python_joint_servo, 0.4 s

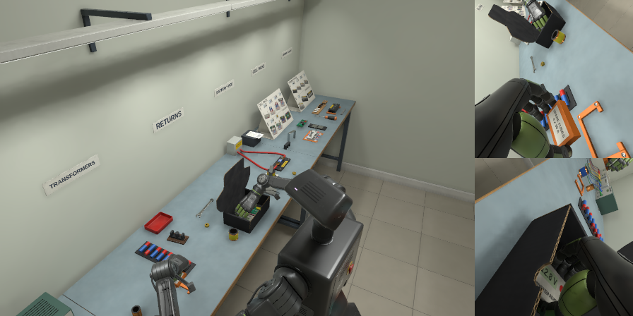R joints 54 50 -58 58 115 -69 -114, 555 -338 25, 36 10 -93, -13 99 5, 50, tips 14 11 124, 21 76 126, 3 76 125, -13 70 122, -28 72 109. L joints 39 54 -32 109 82 -68 -49, 484 210 148, 34 0 -94, -18 98 -6, 57, tips 14 -9 124, 21 -81 125, 4 -80 125, -12 -75 122, -27 -77 109. Torso joints 441. Base. Camera -211 743 1185, 51 -69 -52, -81 -59 -1
right.servo_j([0.943, 0.880, -1.010, 1.008, 2.004, -1.208, -1.989])
right.gripper.move(0.050)
right.move_thumb(0.014, 0.011, 0.124)
right.move_index(0.021, 0.076, 0.126)
right.move_middle(0.003, 0.076, 0.125)
right.move_ring(-0.013, 0.070, 0.122)
right.move_little(-0.028, 0.072, 0.109)
left.servo_j([0.688, 0.935, -0.565, 1.911, 1.430, -1.188, -0.851])
left.gripper.move(0.057)
left.move_thumb(0.014, -0.009, 0.124)
left.move_index(0.021, -0.081, 0.125)
left.move_middle(0.004, -0.080, 0.125)
left.move_ring(-0.012, -0.075, 0.122)
left.move_little(-0.027, -0.077, 0.109)
torso.move(0.441)
base.move(0.000, 0.000, 0.000)

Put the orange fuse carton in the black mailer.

right.servo_j([0.932, 0.862, -1.006, 0.976, 2.002, -1.205, -2.013])
right.gripper.move(0.034)
right.move_thumb(0.013, 0.025, 0.123)
right.move_index(0.021, 0.070, 0.125)
right.move_middle(0.004, 0.071, 0.124)
left.servo_j([0.690, 0.932, -0.567, 1.906, 1.429, -1.189, -0.852])
left.gripper.move(0.042)
left.move_thumb(0.015, -0.023, 0.123)
left.move_index(0.021, -0.072, 0.124)
left.move_middle(0.004, -0.075, 0.125)
left.move_ring(-0.012, -0.074, 0.122)
left.move_little(-0.027, -0.076, 0.109)
